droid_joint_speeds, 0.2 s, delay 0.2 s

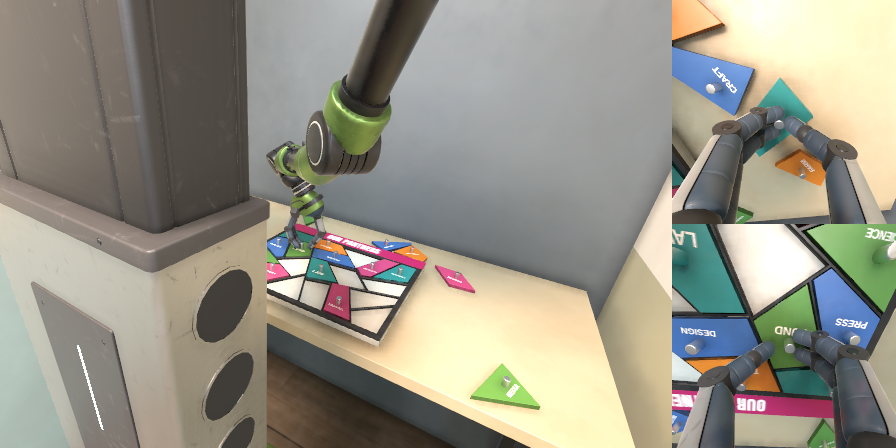R joints -52 28 51 -29 -104 -52, 424 137 843, -3 2 -100, -21 98 3, 19, tips 0 -18 145, 12 18 146, -12 18 146. L joints 26 -7 99 -32 -66 -124, 400 434 855, 0 0 -100, 26 96 0, 1, tips 0 9 145, 12 -8 147, -12 -10 147. Torso joints 744. Base. Camera -284 -296 1267, 83 40 -40, 46 -88 8

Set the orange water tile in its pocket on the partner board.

[0.00, -0.05, 0.21, -0.02, -0.14, -0.08, 0.80, 0.000, 0.000, 0.000, 0.000, 0.000, 0.000, 0.000, 0.000, 0.000, 0.01, -0.03, 0.11, 0.04, -0.05, -0.10, 1.00, 0.000, 0.000, 0.000, 0.000, 0.000, 0.000, 0.000, 0.000, 0.000, 0.000, 0.000, 0.000, 0.00]
